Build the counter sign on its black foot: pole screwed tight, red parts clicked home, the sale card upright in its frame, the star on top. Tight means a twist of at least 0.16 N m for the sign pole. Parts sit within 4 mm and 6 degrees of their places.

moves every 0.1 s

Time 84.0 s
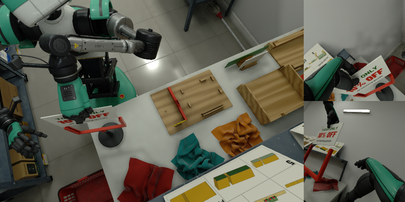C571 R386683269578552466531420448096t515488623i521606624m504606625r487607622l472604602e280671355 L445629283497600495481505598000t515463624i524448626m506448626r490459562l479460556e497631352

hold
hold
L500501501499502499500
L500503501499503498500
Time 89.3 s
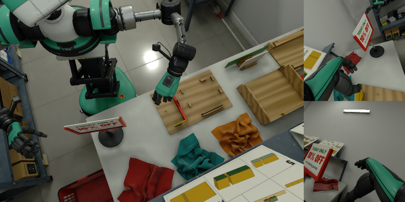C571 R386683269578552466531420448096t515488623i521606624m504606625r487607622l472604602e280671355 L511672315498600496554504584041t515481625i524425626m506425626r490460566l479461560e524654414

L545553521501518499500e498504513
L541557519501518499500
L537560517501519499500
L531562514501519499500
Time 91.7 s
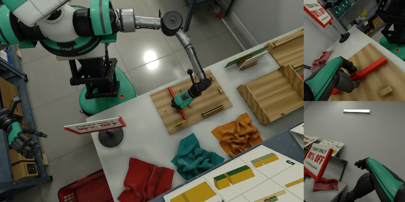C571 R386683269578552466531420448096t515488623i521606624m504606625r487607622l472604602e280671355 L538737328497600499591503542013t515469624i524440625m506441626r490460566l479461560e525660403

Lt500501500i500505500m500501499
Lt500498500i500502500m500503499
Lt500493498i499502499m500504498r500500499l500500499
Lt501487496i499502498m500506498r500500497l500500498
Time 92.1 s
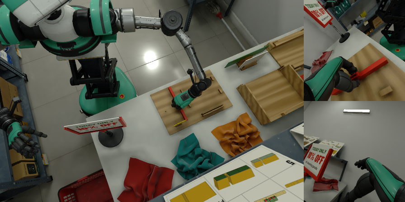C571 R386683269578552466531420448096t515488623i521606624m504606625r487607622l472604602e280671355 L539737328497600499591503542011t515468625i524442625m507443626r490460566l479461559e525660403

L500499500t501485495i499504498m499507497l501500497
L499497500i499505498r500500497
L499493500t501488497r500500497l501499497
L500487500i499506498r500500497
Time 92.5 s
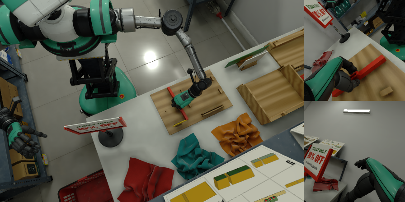C571 R386683269578552466531420448096t515488623i521606624m504606625r487607622l472604602e280671355 L538735328497600499591503542010t515467624i524442625m506443626r490460562l479460556e525660403

L500482500r500500497l500500498
L500481500r500500497l500500498
L500484501
Lr500499497l500499498
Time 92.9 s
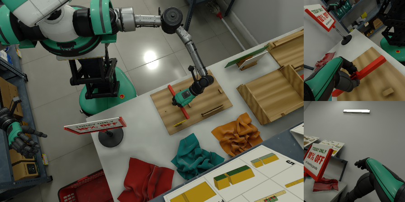C571 R386683269578552466531420448096t515488623i521606624m504606625r487607622l472604602e280671355 L538728328497600499591503542010t515467625i524442625m506443626r491460559l479460553e525658405

L500497500
hold
Lt500488496r499499499l500499499
L499499500
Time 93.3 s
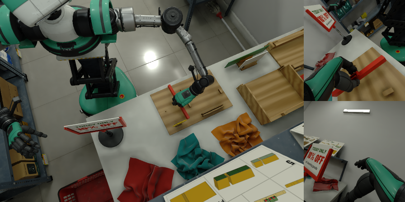C571 R386683269578552466531420448096t515488623i521606624m504606625r487607622l472604602e280671355 L539728328497600499591503542009t515467625i524442625m506443626r490459557l478459552e525658405

L498494499500497500500
L497486498501494500500r500498499l500499499
L494475497501489500500
L489464495501485500500
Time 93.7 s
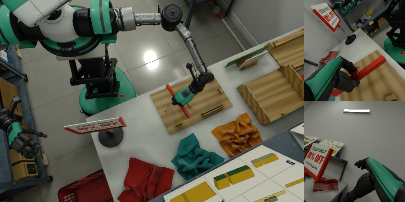C571 R386683269578552466531420448096t515488623i521606624m504606625r487607622l472604602e280671355 L537722328497600500587503549009t515467624i524442625m506443626r490457556l478458551e525657408

L484452492501481501500
L479444489501479501500e497496522
L474442486501479501500e497499517
L471442484501479501500
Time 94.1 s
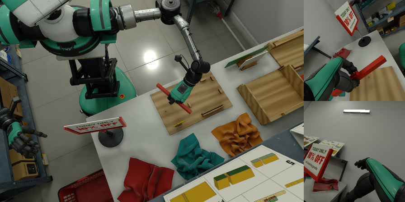C571 R386683269578552466531420448096t515488623i521606624m504606625r487607622l472604602e280671355 L527698322497600500567502574009t515467624i524442625m506443626r490457556l478458551e524655417

L468444482501480501500
L466446481501481501500
L464449480501482501500
L462450479501481502500
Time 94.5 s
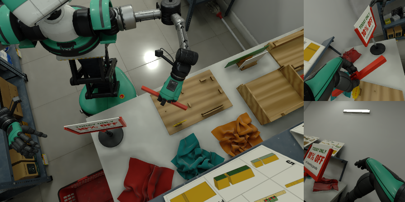C571 R386683269578552466531420448096t515488623i521606624m504606625r487607622l472604602e280671355 L513676314496600501544501590009t515467624i524442625m506443626r490457556l478458551e524654415

L460452478501481502500
L458454477501480502500
L455457475501479501500
L453461474500479501500
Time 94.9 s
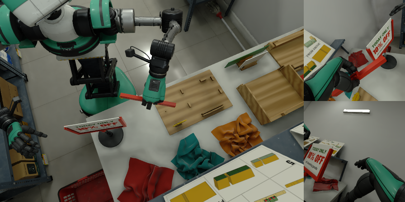C571 R386683269578552466531420448096t515488623i521606624m504606625r487607622l472604602e280671355 L495657304494600501517500599009t515467624i524442625m506443626r490457556l478458551e525653399

L450466473500480502500e491490444
L448471472500481502500e486485443
L448480471500484501500e482484447
L450491472500488501500
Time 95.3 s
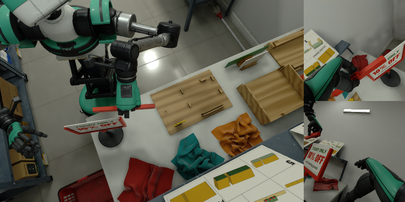C571 R386683269578552466531420448096t515488623i521606624m504606625r487607622l472604602e280671355 L474647293492600500492500600009t515467624i524442625m506443626r490457556l478458551e519648376

L456499476500493501500
L465505481
L478508488
L488508494
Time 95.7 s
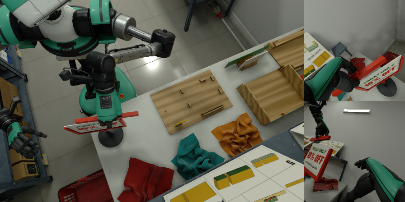C571 R386683269578552466531420448096t515488623i521606624m504606625r487607622l472604602e280671355 L461649285491600500488499599009t515467624i524442625m506443626r490457556l478458551e512646364

L495505498
hold
L500500500
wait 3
L499502501500499499500
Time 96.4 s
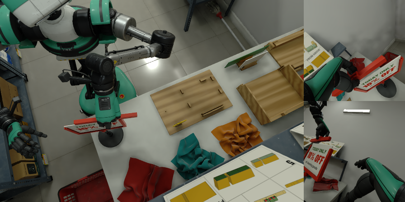C571 R386683269578552466531420448096t515488623i521606624m504606625r487607622l472604602e280671355 L460650285491600499488500599009t515467624i524442625m506443626r490457556l478458551e512646363

L498506502499499499500
L496508502499499499500
L495508502499499499500
L492506501
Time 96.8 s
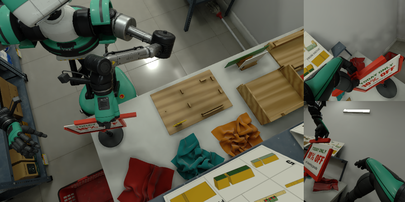C571 R386683269578552466531420448096t515488623i521606624m504606625r487607622l472604602e280671355 L459652285493600498487501599009t515467624i524442625m506443626r490457556l478458551e513647363

L488504500
L485501499
L483500499
L482499499500500499500
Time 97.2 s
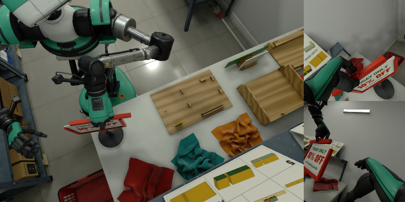C571 R386683269578552466531420448096t515488623i521606624m504606625r487607622l472604602e280671355 L453654285493600498486501599009t515467624i524442625m506443626r490457556l478458551e510647360

L481500498e491493490
L481500497500500498500
L482500496500500498500
L487502497501500497500
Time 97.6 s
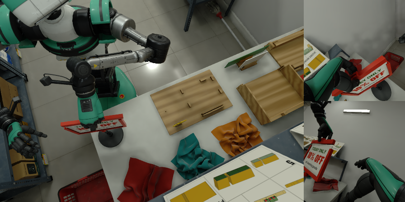C571 R386683269578552466531420448096t515488623i521606624m504606625r487607622l472604602e280671355 L446654284496600498486501599009t515467624i524442625m506443626r490457556l478458551e506644356

L492504498501500496500
L497505500501500496500
L499504500500500497500
L500502500500500498500
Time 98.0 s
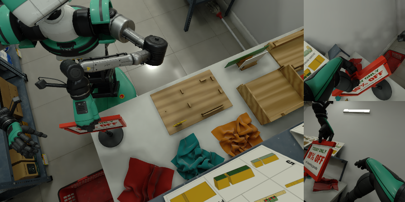C571 R386683269578552466531420448096t515488623i521606624m504606625r487607622l472604602e280671355 L444656284501600499486501599009t515467624i524442625m506443626r490457556l478458551e504644353

hold
hold
L500500501500500499500
L500502501
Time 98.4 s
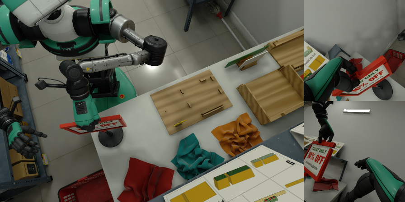C571 R386683269578552466531420448096t515488623i521606624m504606625r487607622l472604602e280671355 L444656284502600499486501599009t515467624i524442625m506443626r490457556l478458551e504644353

L500504501
L500505501
L500506501
L500505500
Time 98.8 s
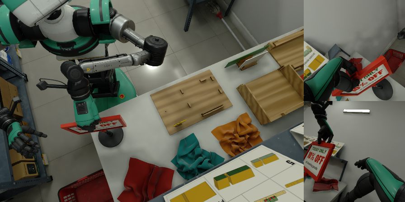C571 R386683269578552466531420448096t515488623i521606624m504606625r487607622l472604602e280671355 L444658284503600499486501599009t515467624i524442625m506443626r490457556l478458551e504645353

L500504500500500499500
hold
hold
L500502500t500491497i499504499m500505498
L500500500t500497499i500501499m500502499
